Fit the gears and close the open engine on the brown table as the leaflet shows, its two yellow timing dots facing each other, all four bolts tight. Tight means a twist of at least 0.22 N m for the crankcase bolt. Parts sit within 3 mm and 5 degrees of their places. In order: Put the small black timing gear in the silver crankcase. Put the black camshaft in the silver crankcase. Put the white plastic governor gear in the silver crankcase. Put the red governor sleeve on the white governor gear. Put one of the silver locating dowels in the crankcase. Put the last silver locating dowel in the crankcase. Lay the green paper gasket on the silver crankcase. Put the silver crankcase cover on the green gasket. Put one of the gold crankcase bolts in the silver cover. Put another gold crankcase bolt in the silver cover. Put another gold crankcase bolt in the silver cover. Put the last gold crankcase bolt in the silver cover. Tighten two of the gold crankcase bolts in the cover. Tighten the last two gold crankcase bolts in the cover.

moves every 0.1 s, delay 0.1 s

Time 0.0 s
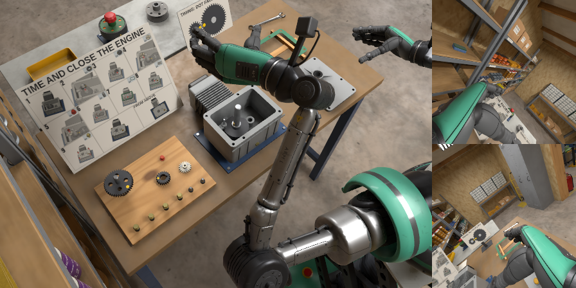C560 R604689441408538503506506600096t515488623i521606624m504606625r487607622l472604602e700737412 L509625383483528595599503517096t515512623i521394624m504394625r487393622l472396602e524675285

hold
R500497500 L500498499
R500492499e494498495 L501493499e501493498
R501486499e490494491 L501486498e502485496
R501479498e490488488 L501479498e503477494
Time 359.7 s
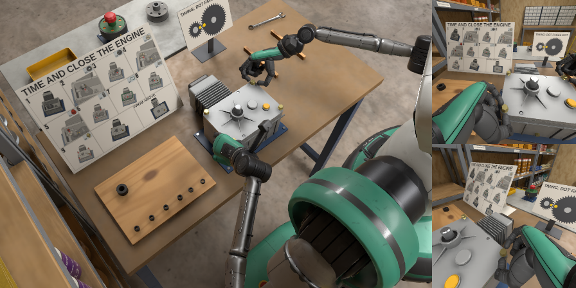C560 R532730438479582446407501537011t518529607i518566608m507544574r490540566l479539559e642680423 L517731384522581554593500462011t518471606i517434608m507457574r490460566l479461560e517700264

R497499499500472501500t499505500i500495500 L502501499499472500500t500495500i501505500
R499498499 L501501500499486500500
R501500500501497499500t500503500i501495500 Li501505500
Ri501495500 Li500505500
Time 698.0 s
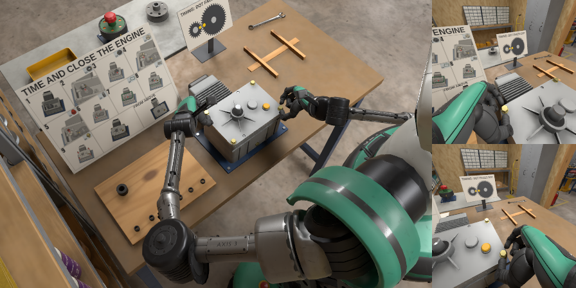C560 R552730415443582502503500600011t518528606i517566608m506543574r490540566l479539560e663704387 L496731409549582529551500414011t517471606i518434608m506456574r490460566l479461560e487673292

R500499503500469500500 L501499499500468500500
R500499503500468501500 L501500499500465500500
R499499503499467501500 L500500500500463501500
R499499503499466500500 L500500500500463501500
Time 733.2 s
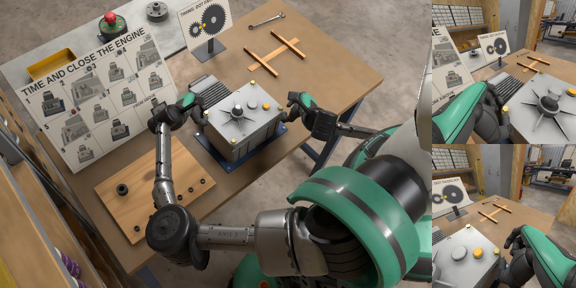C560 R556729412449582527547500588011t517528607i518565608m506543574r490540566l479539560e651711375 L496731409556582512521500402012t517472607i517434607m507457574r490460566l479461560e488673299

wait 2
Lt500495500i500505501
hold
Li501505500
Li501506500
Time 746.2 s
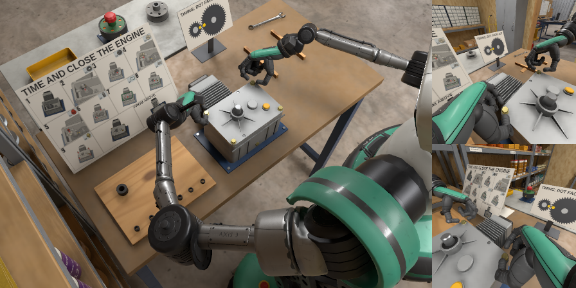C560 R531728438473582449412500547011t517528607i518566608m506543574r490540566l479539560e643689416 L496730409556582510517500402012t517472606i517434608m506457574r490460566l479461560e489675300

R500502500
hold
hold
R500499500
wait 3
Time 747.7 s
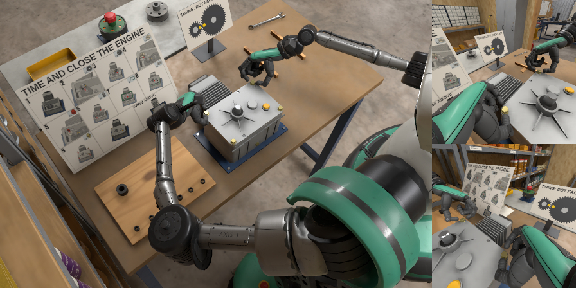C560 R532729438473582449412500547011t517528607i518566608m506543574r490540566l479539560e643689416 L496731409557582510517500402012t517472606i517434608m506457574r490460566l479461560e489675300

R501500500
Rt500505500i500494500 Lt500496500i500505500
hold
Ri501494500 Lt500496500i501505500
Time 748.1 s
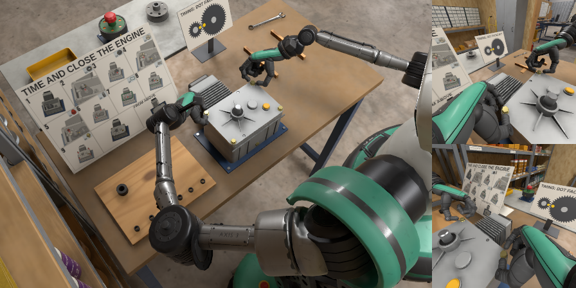C560 R532730438473582449412500547006t517532607i518561609m506543574r490540566l479539560e643689416 L496731409557582510517500402007t517469607i518437608m506457574r490460566l479461560e489675300

Ri501494500 Li501505500
Rt500501500i500499499 Lt500498500i501505500
Rt501502500 Lt500498500i500505500
R500500499t501503500 Lt500502499i500501499
Rt501502498i501496498 Lt501494496i501507495m500500499r500500499l500500499
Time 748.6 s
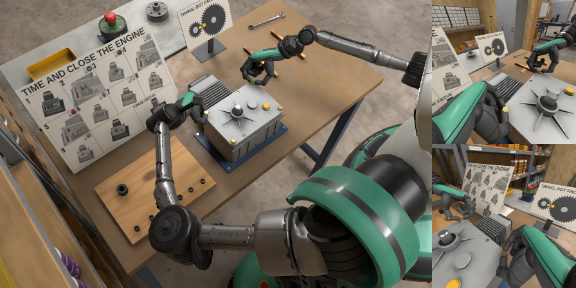C560 R532730438473582449412500547002t517534607i518560608m506543574r490540566l479539560e643689416 L496731409557582510517500402003t517467607i518442609m506457574r490460566l479461560e489675300

Rt501507495i502490495m500500497r500500497l500500498 Lt502487492i503513491m500500497r500500497l500500497
Rt501509494i502488494l501500497 Lt502483491i504517489l501500497
Rm500500497r500500497 Lm500500497r500500497
Rt500507497i502491496m500500497r500500497l501501497 Lt502482490i504518488m500500497r500500497l501499497
Rt500509495i502489494m500500497r500500497 Li504519488m500500497
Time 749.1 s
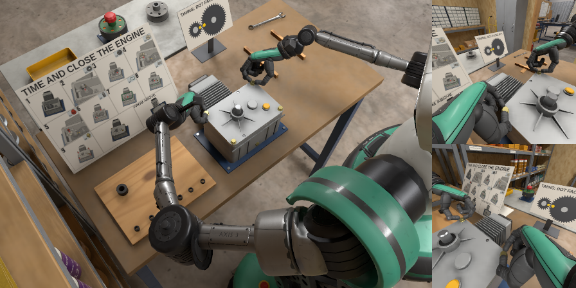C560 R532730438473582449412500547001t518535606i518558608m506543571r490540563l479539557e643689416 L496731409557582510517500402001t518466606i518442608m506457570r490460562l479461556e489675300

Rt501511494i503487493m500500497r500500497l500500498 Lm500500497r500500497l500500498
Rt501513493i503486492m500500497r500500497l500500498 Lm500500497r500499497l500500498
Rt501516491i502484490m500500497l500500498 L501501499
Rt501518489i501482488m500500497r500501498l500501498 L501504499m500500497r500499498l500499498
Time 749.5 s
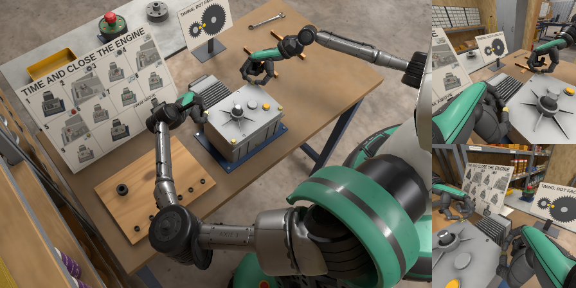C560 R532730438473582449412500547001t518535606i521558608m506543567r490540560l479540554e643689416 L496731409557582510517500402001t518466606i519442608m506456567r490460559l479460554e489675300

Rt503518489m500500497r500501498 L501506499
Rm500501498l500501499 L501508499
Rr500501499l500501499 L501510499m500499499r499499499l500499499
L501511499
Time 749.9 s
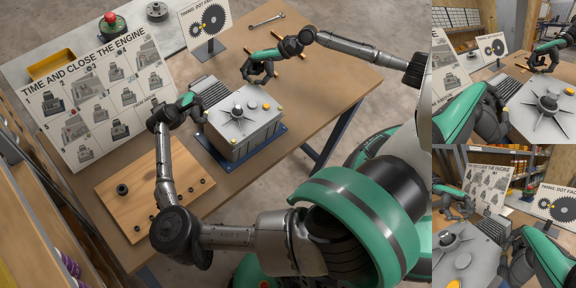C560 R532729438473582450412500547001t517535606i519558608m506544564r490541557l479541552e643689416 L496731409557582511518501402001t518466606i519442608m506456564r490459557l479459552e489675300

hold
Rm500501499r499501499 L501511499
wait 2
L502511499499501500500
L502511500499505500500
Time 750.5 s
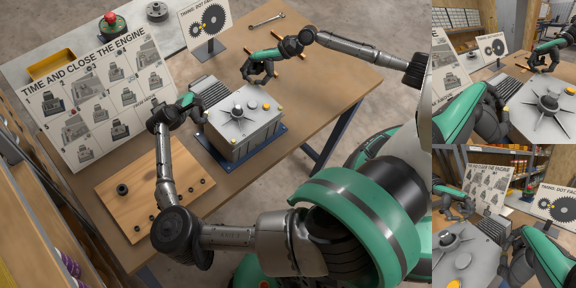C560 R532729438473582450412500547002t517535606i519558609m506545562r490542556l478541551e643689416 L496731409557582511517501402002t519466606i519443608m506455563r490458556l478459551e489676300

L503511500498509500500
L504511500498511500500
L505511500499512500500
L506511500499512500500
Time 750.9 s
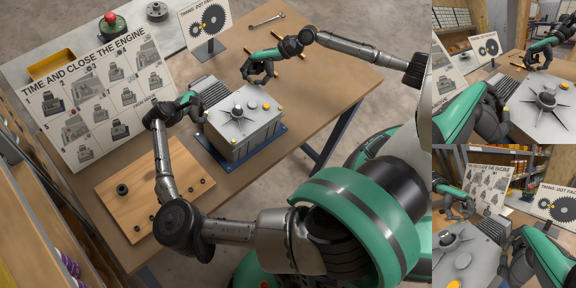C560 R532729438473582450412500547002t517535606i519558609m506545562r490542556l478541551e643689416 L496731409558582503504501400002t520466606i519443607m506455563r490458556l478459551e491676305

L507511500499512500500
L507511499499508500500
hold
hold
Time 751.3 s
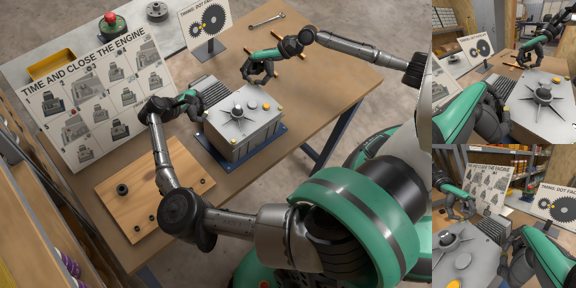C560 R532729438473582450412500547002t517535606i519558609m506545562r490542556l478541551e643689416 L496731409558582497494501400002t521466606i519443607m506455563r490458556l478459551e492676310

hold
L507511498499503500500
L508511499499505500500
L509511499499506500500
L509511498500506500500
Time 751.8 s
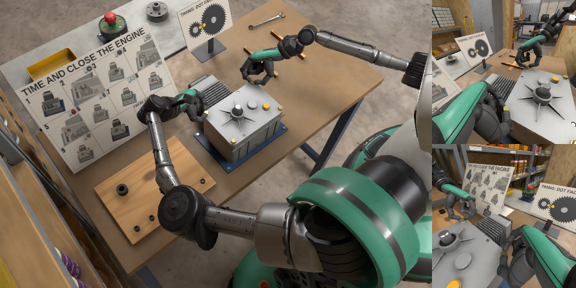C560 R532729438473582450412500547002t517535606i519558609m506545562r490542556l478541551e643689416 L496731409558582495491501400002t521467606i519443607m506455563r490458556l478459551e492676312

hold
hold
hold
L510512498499503501500
L511512498499504501500
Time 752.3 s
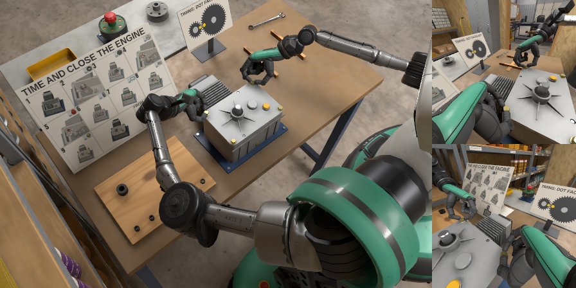C560 R532729438473582449412500547002t517535606i519558608m506545562r490542556l478541551e643689416 L496731409558582494488501401003t522467606i519443607m506455563r490458556l478459551e493676313

L511512498499505500500
L512512498499506500500
L512512497499506500500
Li504518490m500499499r500499499
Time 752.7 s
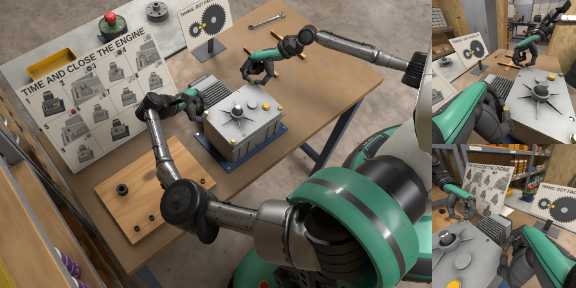C560 R532729438473582449412500547002t517535606i519558608m506545562r490542556l478541551e643689416 L496731409557582492484501401003t522467606i519443606m506455563r490458556l478459551e493676315

hold
hold
L512512497499503501500
L513512497499505501500
L513512497499506501500
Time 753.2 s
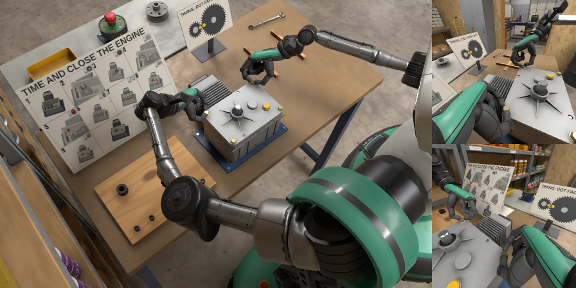C560 R532729438473582449412500547002t517535606i519558608m506545562r490542556l478541551e643689416 L496732409557582490482501402003t522467606i519442606m506455562r490457556l478459551e494675316

L514512497500506500500
Rt504518489r500501499 L514513497500506500500
hold
hold
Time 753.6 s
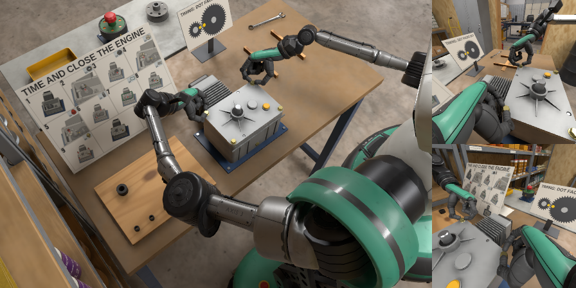C560 R531729438473582449412500547002t517535606i519558608m506545562r490543556l478541551e643689416 L496732409556582488477501403003t522467606i519442606m506455562r490457556l478459551e495675319

hold
L505503499499501500500
L508505498499502500500
L507503498
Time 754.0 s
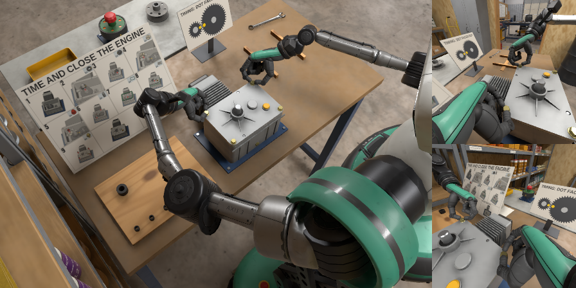C560 R532729438473582449412500547002t517535606i519558608m506545562r490543556l478541551e643689416 L496731409557581487477500403003t522467606i519443607m506455562r490457556l478459551e495675319

L506501498t499485492i503514493
L505501498t499495498i501505498
Lt500501500i500500499
Lt501502500i500499500
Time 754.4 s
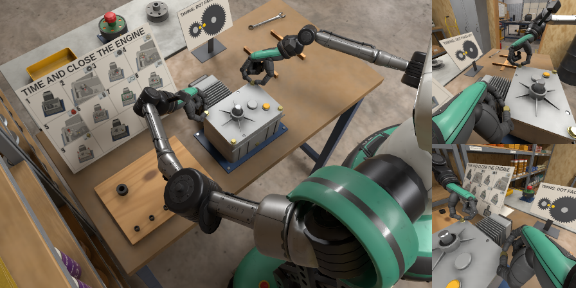C560 R532729438473582449412500547002t517535606i519558608m506545562r490543556l478541551e643689416 L496731409556581486476500403003t521467606i518442607m506455562r490457556l478459551e495675319

Lt501503501i500498500
Lt501503500i500498500
Lt499505501i499494501m500501502r500501501l500501501
Lt498503500i499493502m500502506r500501502l501502503
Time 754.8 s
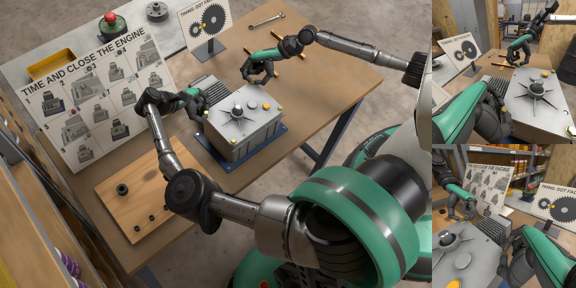C560 R532729438473582449412500547002t517535606i519558608m506545562r490543556l478541551e643689416 L497731409556581486475500403008t522470606i519440606m506455562r490457556l478459551e495675319

Lt497501500i499493502m500502507r500502506l501502505
Lt497499499i499494502m500501507r500501504
Lt497499500m500500506
Li498496502r500500502l500500502
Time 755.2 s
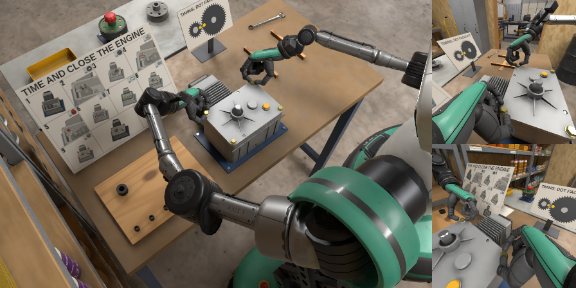C560 R532729438473582449412500547002t517535606i519558608m506545562r490543556l478541551e643689416 L497731409556582486475500403011t519472606i518434607m506457571r490459561l479461556e495675319

Lt498500500
Lt498500500i499497502r500500502l500500502
Lt498500500m500500501r500500502
Li499497502r500500502l501500502
R501502500 Lr500500502
R501505500
R501508500 Li499498503
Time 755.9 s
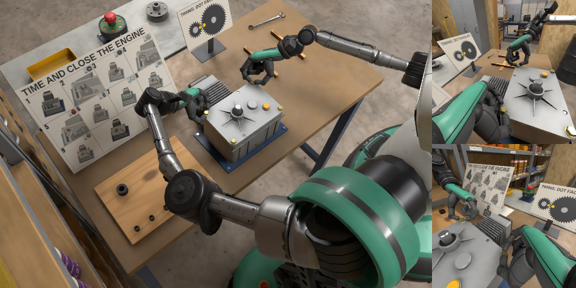C560 R532729438473582449412500547002t517535606i519558608m506545562r490543556l478541551e643689416 L497731409556582486475501403011t517471606i517433607m506457574r490459565l479461559e495675319

R501509500 Lt499501501
R501511499t504518490i503482487
R501511499 Lt501500500i499499502
R501511499
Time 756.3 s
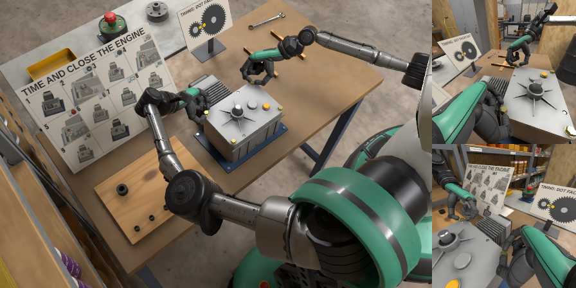C560 R532730438472582450412499547002t519535606i519558608m506545562r490543556l478541551e643689416 L497731409556582486475501403012t516472607i517433608m506457574r490459565l479461559e495675319

R501511499 Li499499501
R501512499
hold
R502512499499503499500t500518490i503482489
